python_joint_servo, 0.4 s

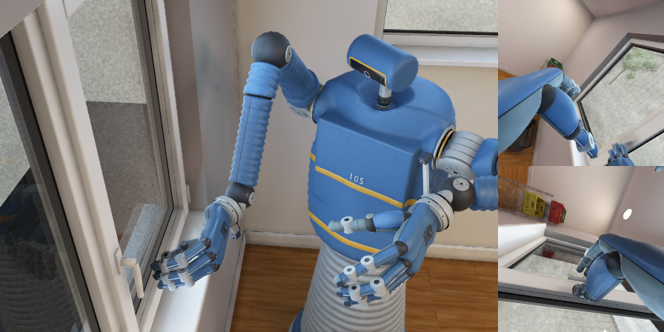R joints 140 -9 13 106 9 56 -79, 890 -131 1331, 87 -46 -20, 49 84 22, 39, tips 26 42 198, 37 107 200, 7 108 199, -22 109 194. L joints 151 68 46 128 41 38 -28, 707 264 1504, 59 -75 -30, -80 -60 -7, 154, tips 26 17 196, 37 -167 198, 7 -168 200, -22 -169 194. Torso joints 397. Camera 1461 646 2359, -61 -52 -60, -63 77 -2
right.servo_j([2.451, -0.151, 0.225, 1.854, 0.151, 0.977, -1.381])
right.gripper.move(0.039)
right.move_thumb(0.026, 0.042, 0.198)
right.move_index(0.037, 0.107, 0.200)
right.move_middle(0.007, 0.108, 0.199)
right.move_ring(-0.022, 0.109, 0.194)
left.servo_j([2.633, 1.183, 0.803, 2.230, 0.721, 0.671, -0.483])
left.gripper.move(0.154)
left.move_thumb(0.026, 0.017, 0.196)
left.move_index(0.037, -0.167, 0.198)
left.move_middle(0.007, -0.168, 0.200)
left.move_ring(-0.022, -0.169, 0.194)
torso.move(0.397)

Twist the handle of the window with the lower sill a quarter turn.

right.servo_j([2.349, -0.182, 0.098, 1.781, -0.104, 1.094, -1.452])
right.gripper.move(0.040)
right.move_middle(0.007, 0.108, 0.200)
left.servo_j([2.632, 1.184, 0.803, 2.230, 0.720, 0.670, -0.483])
